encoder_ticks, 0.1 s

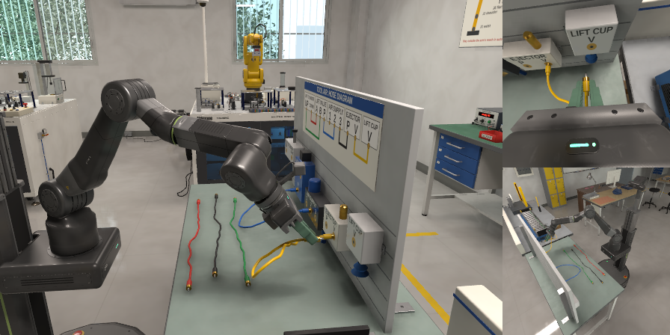R joints 31 51 44 28 50 -43, 740 -390 181, 67 1 -74, 0 -100 -1, 12. Torso joints 394. Base. Camera 544 -1084 570, 9 95 -31, 100 -9 0
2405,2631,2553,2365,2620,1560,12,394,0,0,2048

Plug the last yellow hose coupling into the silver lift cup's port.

2406,2677,2473,2354,2648,1573,0,394,0,0,2048
